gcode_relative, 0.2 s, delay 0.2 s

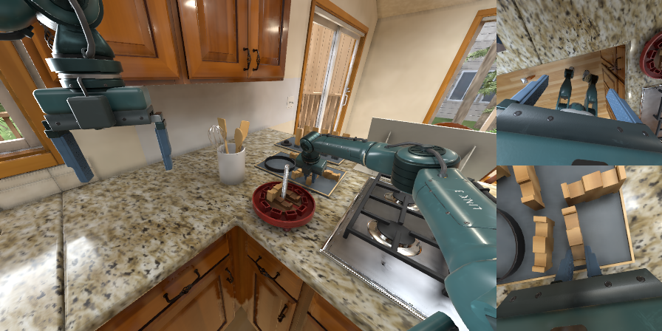R 614 -482 36, 20 -32 -93, -87 -49 -1, 21. L 408 85 301, 0 0 -100, 0 -100 0, 110. Base. Camera 116 -29 436, 83 -28 -48, -31 -95 0

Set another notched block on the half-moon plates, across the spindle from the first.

T1 G91 G1 X-1.8 Y1.3 Z28.9 A0.0 B0.0 C0.0 S10.5
